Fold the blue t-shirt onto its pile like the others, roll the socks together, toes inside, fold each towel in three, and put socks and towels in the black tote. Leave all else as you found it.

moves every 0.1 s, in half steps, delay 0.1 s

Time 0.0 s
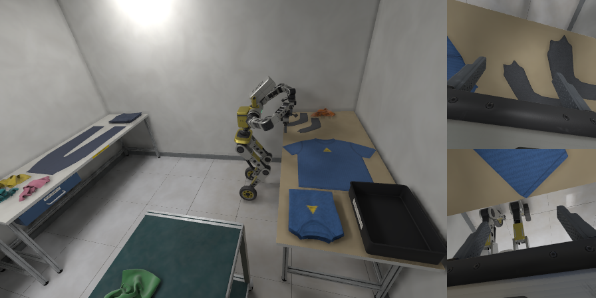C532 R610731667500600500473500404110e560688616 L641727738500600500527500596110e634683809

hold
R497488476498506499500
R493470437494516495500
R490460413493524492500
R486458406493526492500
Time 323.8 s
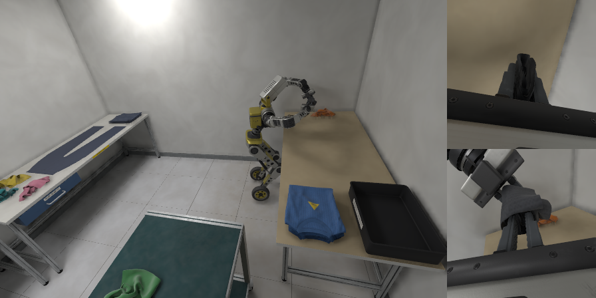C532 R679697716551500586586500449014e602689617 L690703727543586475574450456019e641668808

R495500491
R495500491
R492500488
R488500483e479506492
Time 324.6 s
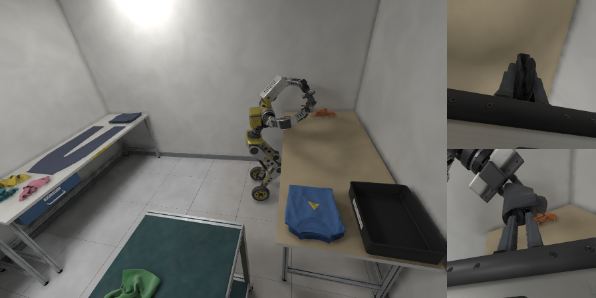C532 R675697710551500586586500449014e595689614 L690703727543586474574450456019e641668808

R492500488e486504496
hold
R500500500
hold
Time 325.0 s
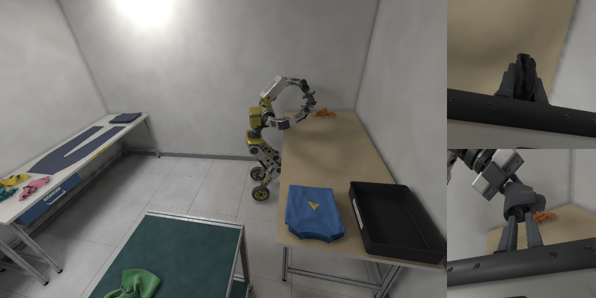C532 R673697708551500586586500449014e591690613 L690703727543586475574450456019e641667808

L499500502
L498512520501500504500
L495524544505498509500
L492532557506496513500
L491534559506498513500
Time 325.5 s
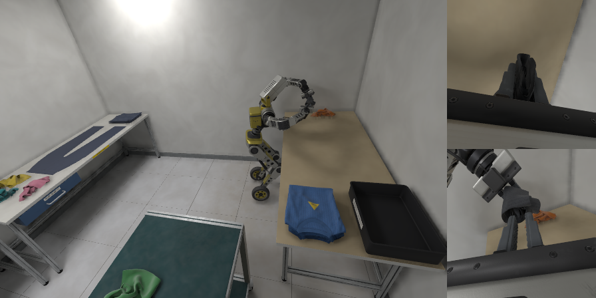C532 R673697708551500586586500449014e591690613 L689707733540589477577454456019e641669811

L491536559506498513500
L493534559506498513500
L493534559506496513500
L491534559506496513500
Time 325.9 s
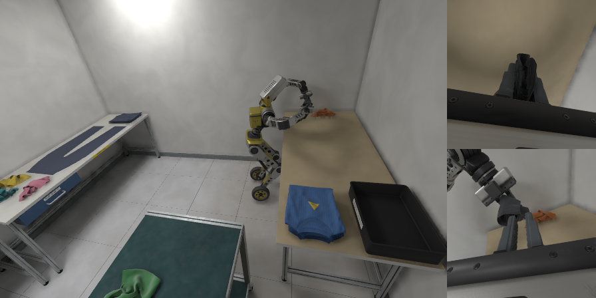C532 R673697708551500586586500449014e591690613 L688714746532593481581463455019e641673820

L491534559506498513500
L491534559506498513500
L490538555508498512500
L487546554507496510500
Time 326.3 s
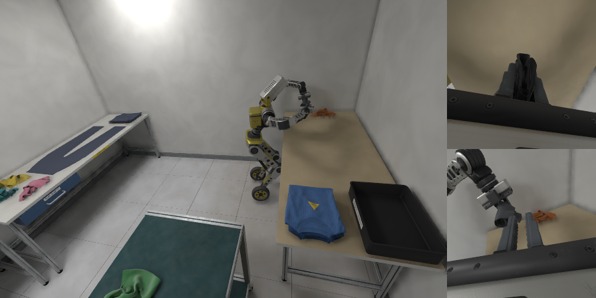C532 R673697708551500586586500449014e591690613 L685722759524596485585472455019e639677829

L487550552507496510500
L487550554505496511500
L487550552506498513500
L485550553508496512500e485518527
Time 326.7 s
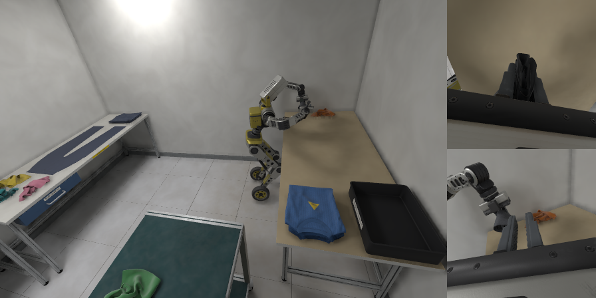C532 R673697708551500586586500449014e591690613 L683732770516598490588481457019e637682836

L485550553507496510500e485518527
L487548554505496511500e486524529
L487550554506498513500e487524527
L487550552508498512500
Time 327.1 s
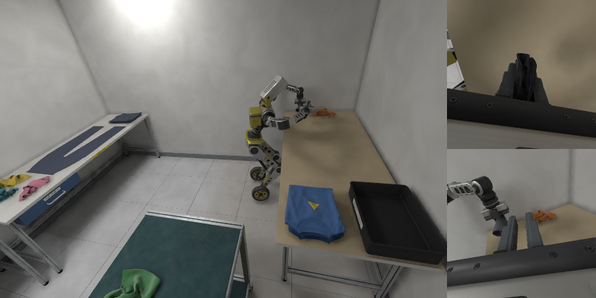C532 R673697708551500586586500449014e591690613 L679743782508600495590490458019e634687843

L485550553507496510500
L485550553505496511500
L491544538504498507500
L496538522
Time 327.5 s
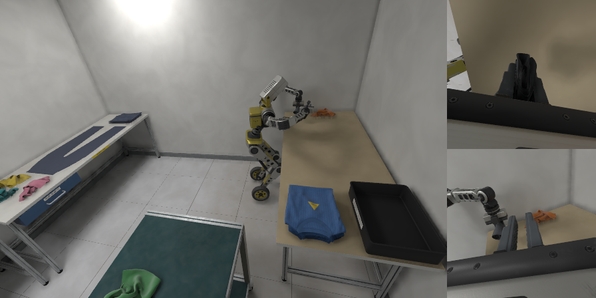C532 R673697708551500586586500449014e591690613 L676754793500600499591500460019e631693848

L500534513
L500534513
L500534513
L499534511
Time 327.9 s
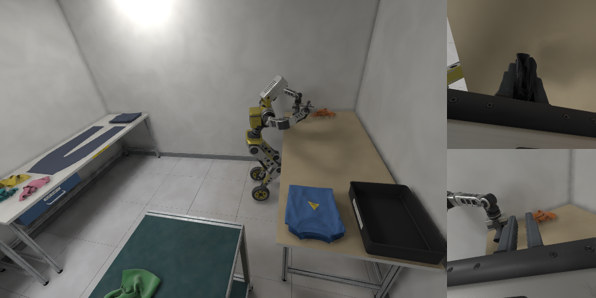C532 R673697708551500586586500449014e591690613 L676762796500600500591500459019e630696850

L498522507
L501508504
hold
L500500500
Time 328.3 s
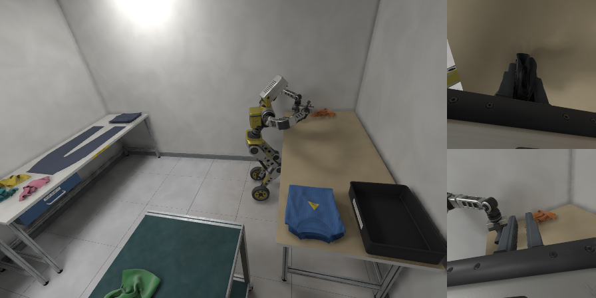C532 R673697708551500586586500449014e591690613 L676766797500600500591500459019e630698851

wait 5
L500508500
L502518499
L502522499
L502520499
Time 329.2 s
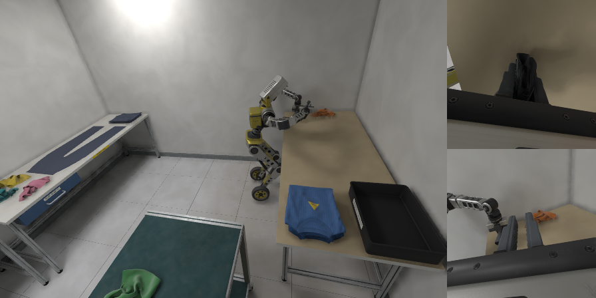C532 R673697708551500586586500449014e591690613 L676767797500600500591500459019e630699851

L502520499
L500520500
L500520500
L502518499e506500494
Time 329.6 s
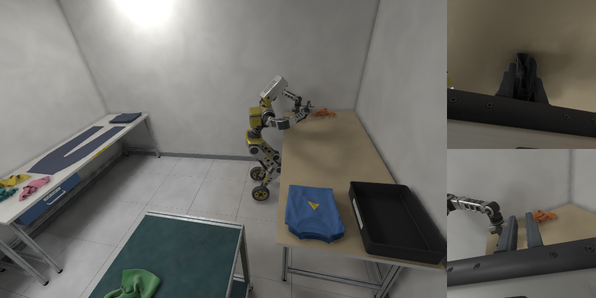C532 R673697708551500586586500449014e591690613 L676772797500600500591500459019e631700850

L502512499
hold
hold
hold
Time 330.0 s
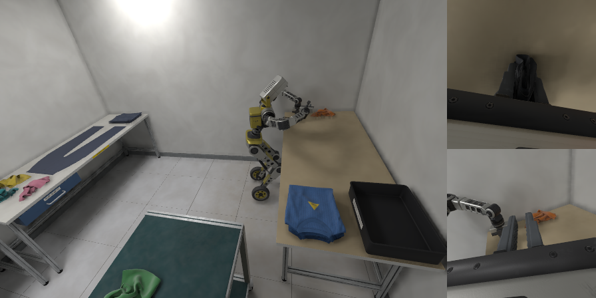C532 R673697708551500586586500449014e591690613 L677774797500600500591500459019e632700850

hold
L500500500500500500540
L500500500500500500540
L500500500500500500540
L500500500500500500538
hold
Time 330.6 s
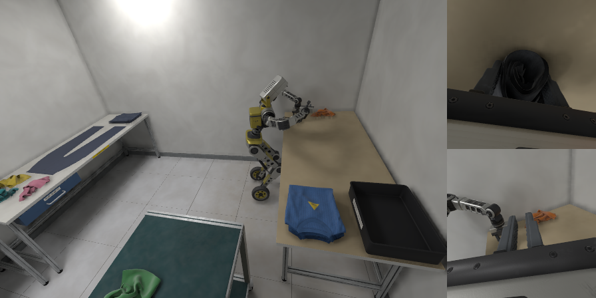C532 R673697708551500586586500449014e591690613 L677774797500600500591500459062e632701850

hold
hold
hold
hold
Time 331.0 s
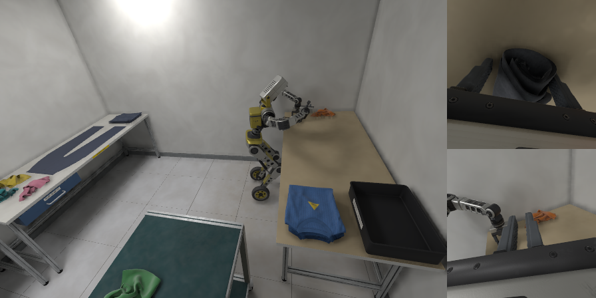C532 R673697708551500586586500449014e591690613 L677774797500600500591500459090e632701850

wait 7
L500480500500500500510
L502460501
L502452501
L502456501
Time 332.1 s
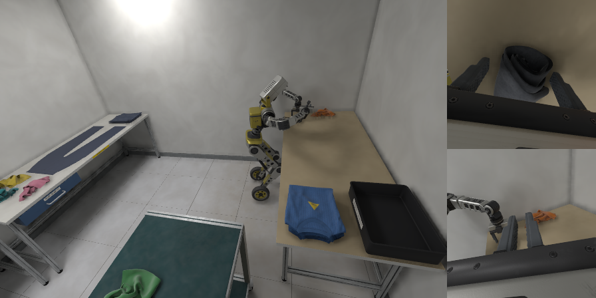C532 R673697708551500586586500449014e591690613 L677769797500600500591500459100e631699850

L507458502501504502500
L507464504501506502500
L509466503500508500500
L509468503500508500500
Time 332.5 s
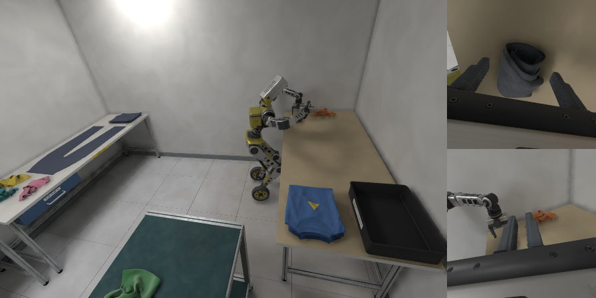C532 R673697708551500586586500449014e591690613 L678760797500600500590500457100e630697850

L505480503500506500500
hold
L500500500
hold
L504500501500502500460
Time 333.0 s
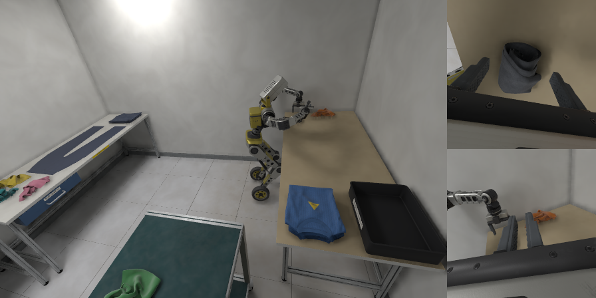C532 R673697708551500586586500449014e591690613 L679757798500600500589500453100e630696850

L520500504500514500460
L536498510500528500468
L545498511500534500500
L546498513500536500500e518494482
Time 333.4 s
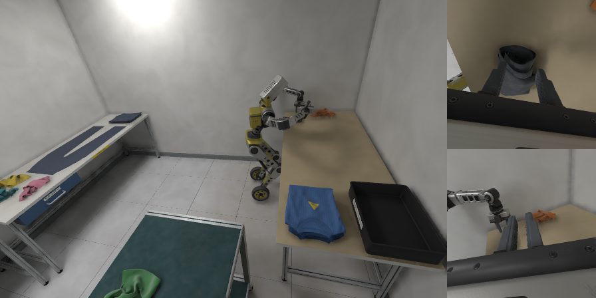C532 R673697708551500586586500449014e591690613 L683757799500600500583500444048e631696849

L546498513500536500500
L546496513500536500500
L545498511500536500500
L545498511499536498500
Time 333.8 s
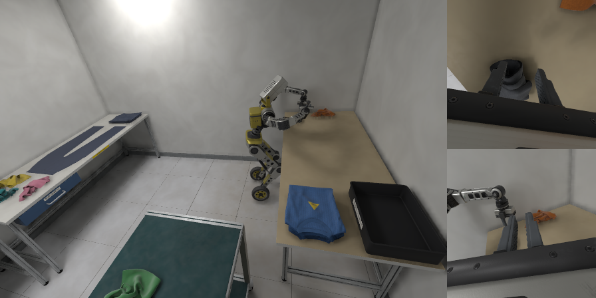C532 R673697708551500586586500449014e591690613 L693756802499600500565500424048e636695844

L546498513499534498500
L546500513500534500500
L543510510502532499500
L540520509501530498500
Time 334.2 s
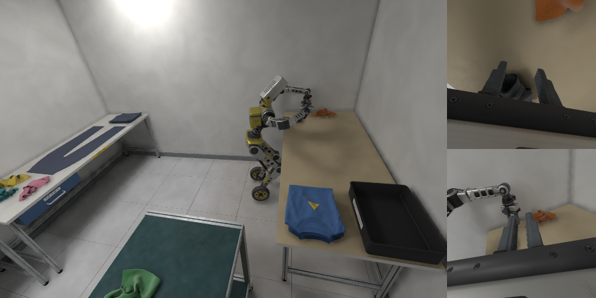C532 R673697708551500586586500449014e591690613 L703756804499600500544500410048e641697840

L540522509499530498500
L540522509500530500500
L540524507500528500500
L540524507499528498500
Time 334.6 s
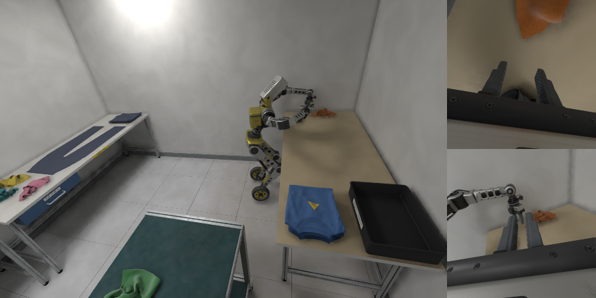C532 R673697708551500586586500449014e591690613 L712760806499600500522500402048e646700834

L540524509499530498500
L536522510502528499500
L523512506502516499500
hold
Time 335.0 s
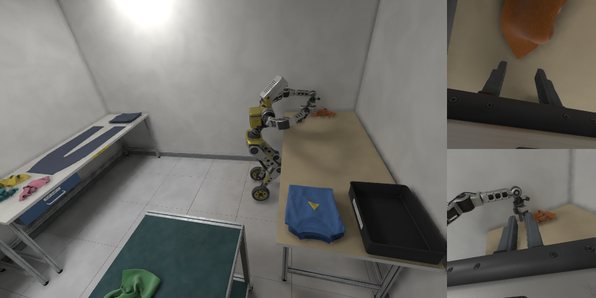C532 R673697708551500586586500449014e591690613 L720765808499600500501500400048e651705827

L502500499
hold
hold
L505512503
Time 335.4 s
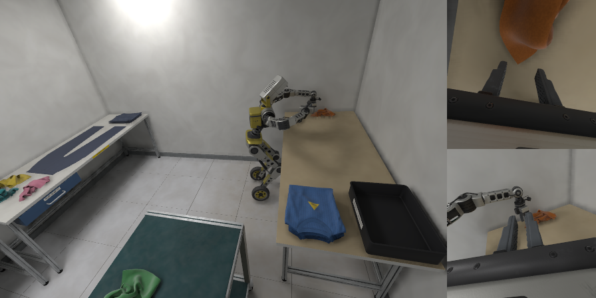C532 R673697708551500586586500449014e591690613 L721766808500600500499500400048e652705825

L512524505
L514530504
L514528504
L509522503
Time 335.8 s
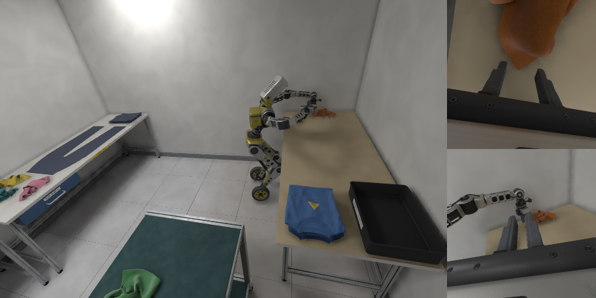C532 R673697708551500586586500449014e591690613 L723770809500600500499500400048e653708823

L504518501
L502516499
L500516500
L500516500
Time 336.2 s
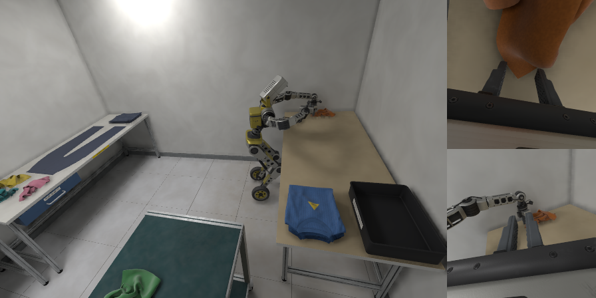C532 R673697708551500586586500449014e591690613 L725774809500600500499500400048e654711821

L501514502
hold
L500506500
hold
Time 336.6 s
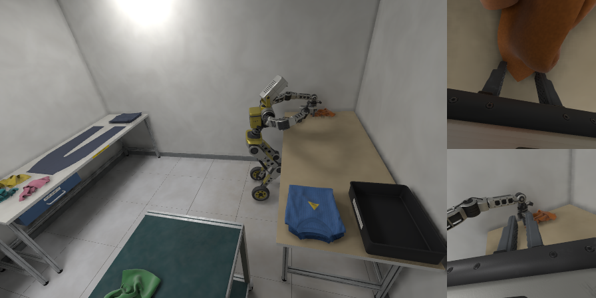C532 R673697708551500586586500449014e591690613 L725776809500600500499500400048e654712821

hold
L500506500500502500491
hold
L500506500499500502491
hold
L498506501500500500491
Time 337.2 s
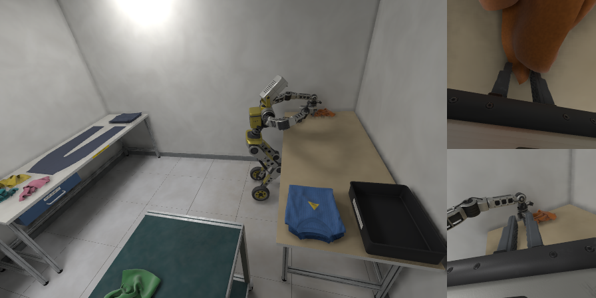C532 R673697708551500586586500449014e591690613 L725776810500600500498500400031e654712821

L498506501500500500500
L498506501500500500491
hold
L500506500501500502494
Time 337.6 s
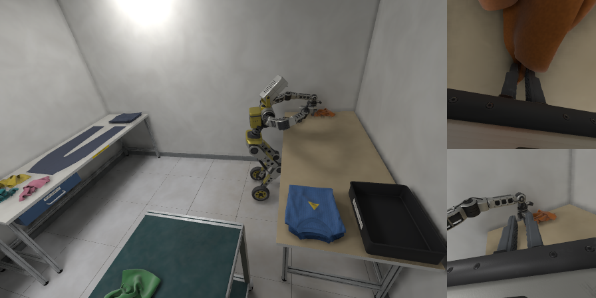C532 R673697708551500586586500449014e591690613 L725776809501600500499500400014e654712821

hold
L498506501499500502497
hold
hold
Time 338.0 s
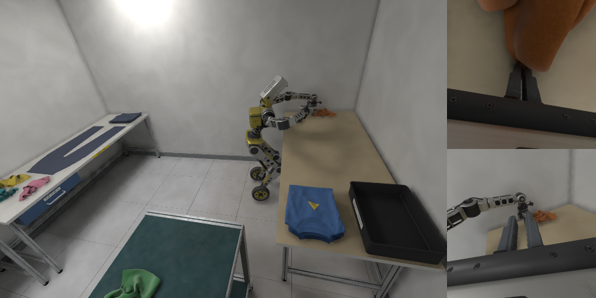C532 R673697708551500586586500449014e591690613 L725776809500600500498500400005e654712820

hold
L498506501500500500497
hold
hold
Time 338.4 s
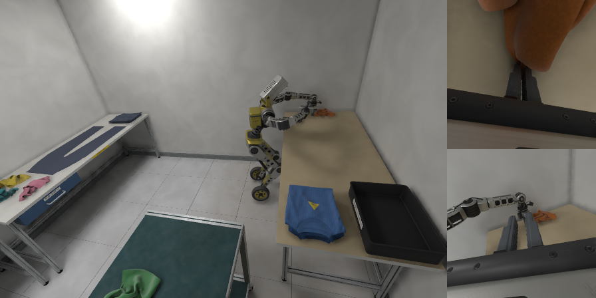C532 R673697708551500586586500449014e591690613 L725776810501600500498500400005e654712821

hold
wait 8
L500484494499502498500
L504462484499506496500
L505446482498508494500
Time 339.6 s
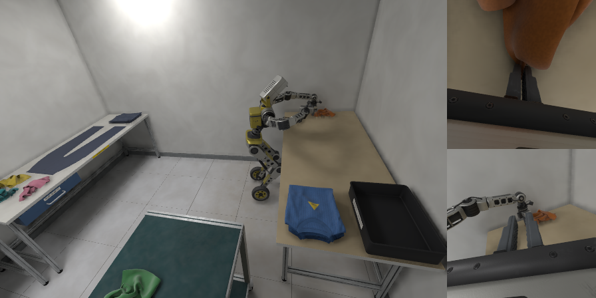C532 R673697708551500586586500449014e591690613 L725774809502600500497500400004e654711822

L505444482498508492500
L505446482498506492500
L506446479498508492500
L505444475499514490500
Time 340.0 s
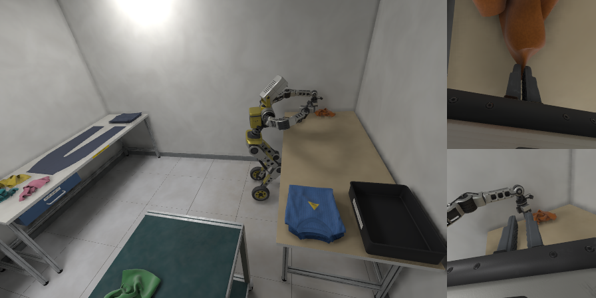C532 R673697708551500586586500449014e591690613 L726762805507600498492499400004e653705823

L502444472500520487500
L501444470500524485500
L503444468500524485500e488466508
L503444468502524485500
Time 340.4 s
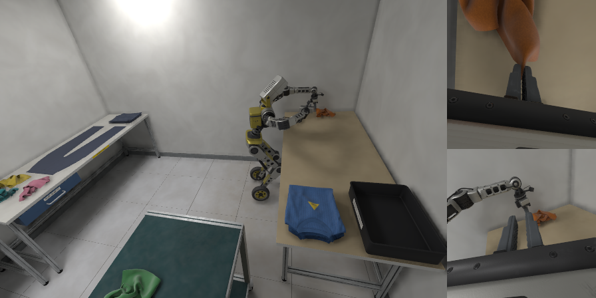C532 R673697708551500586586500449014e591690613 L727750798516599496477500403004e651699825

L502444466502524485500
L501444468500524485500
L501444468500522485500
L503444468502522485500
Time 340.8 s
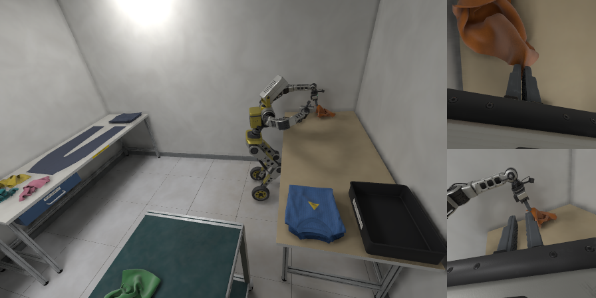C532 R673697708551500586586500449014e591690613 L727738791526596493461504408004e648693826

L502444466502524485500
L498444467505524484500
L496444466507522483500
L495446464509522481500
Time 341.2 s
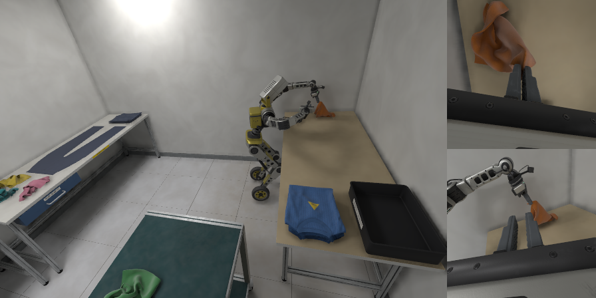C532 R673697708551500586586500449014e591690613 L727726784536593491447513416004e647688826

L495446464509524481500
L495446464509524481500
L495444464511524480500
L495444464511522480500
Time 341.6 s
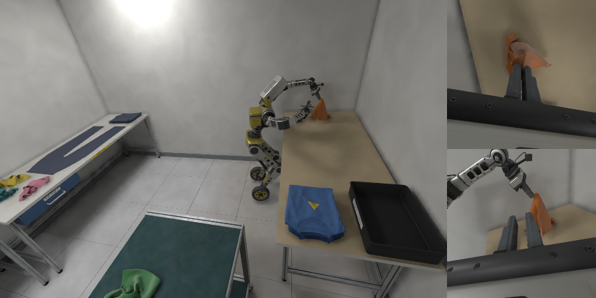C532 R673697708551500586586500449014e591690613 L726714776548587490436526428004e645684825

L495446464509522481500
L495446464509524481500
L495444464509524481500
L495444462511522480500
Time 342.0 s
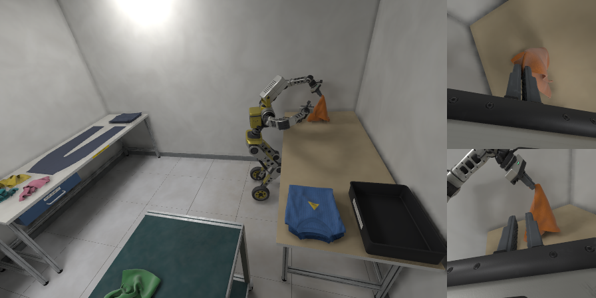C532 R673697708551500586586500449014e591690613 L725702769558581487430541442004e644679823

L495444462511522480500
L495444462509522481500e490476486
L495444464509522481500
L492442467509520481500
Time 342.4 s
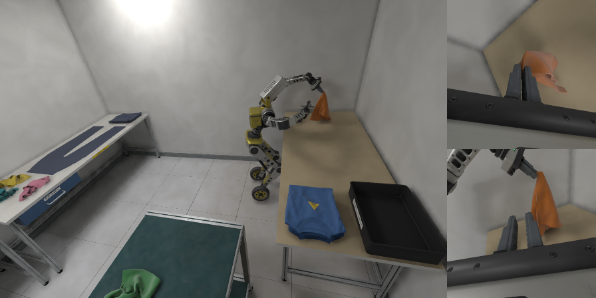C532 R673697708551500586586500449014e591690613 L724690760566573482428555457004e642675821

L490442467509518481500
L488440468508516479500
L488440468506516479500
L488440468507516481500
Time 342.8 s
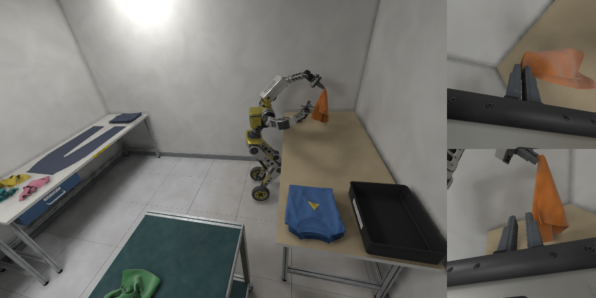C532 R673697708551500586586500449014e591690613 L722677753574564478433567470004e640671818

L488442468509516481500
L488440466509516481500
L488440468506516479500
L488442468506516479500
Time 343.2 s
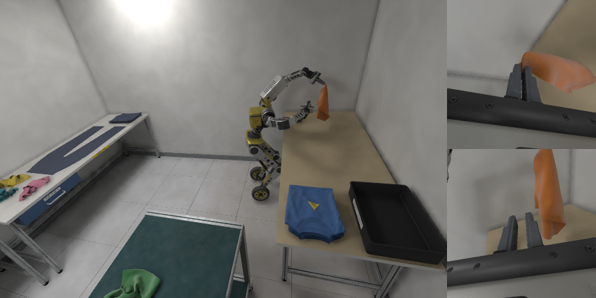C532 R673697708551500586586500449014e591690613 L720664746579555472440578482004e639667815

L488440468507516481500
L486438467509516481500
L486440467508516479500
L488442468508516479500
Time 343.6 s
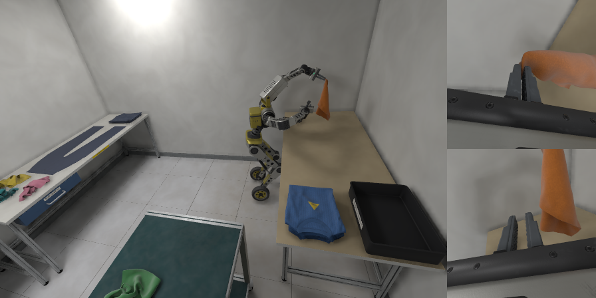C532 R673697708551500586586500449014e591690613 L717651739582545465450586493004e637664811

L489444470507514481500
L492464480505510488500
hold
hold
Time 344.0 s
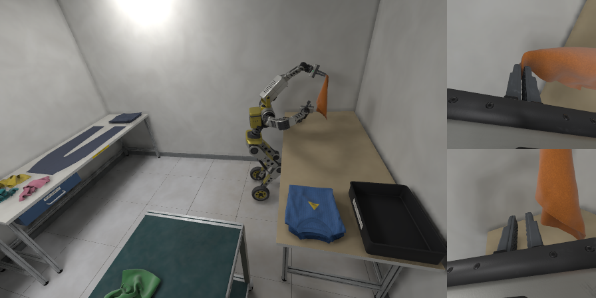C532 R673697708551500586586500449014e591690613 L715642734583537460459591501004e636662806

hold
hold
hold
hold
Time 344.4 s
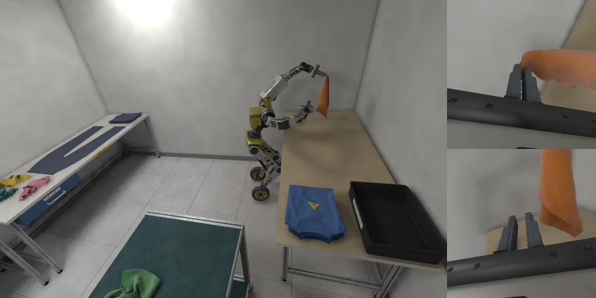C532 R673697708551500586586500449014e591690613 L715642734583537459459591501004e636662807

hold
hold
hold
L500500500500500500500
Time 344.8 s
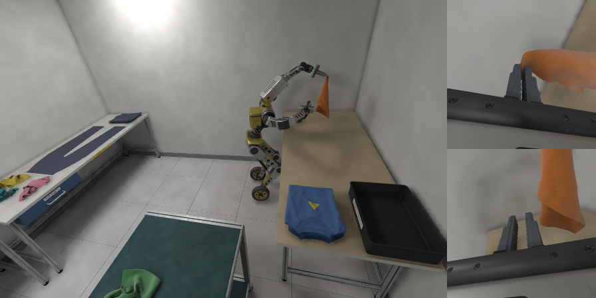C532 R673697708551500586586500449014e591690613 L715642734583537460459591501004e636662807

hold
hold
hold
hold
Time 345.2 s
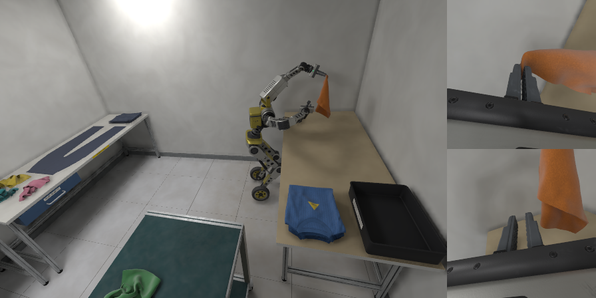C532 R673697708551500586586500449014e591690613 L715642734583538460459591500004e636662807

hold
hold
hold
hold
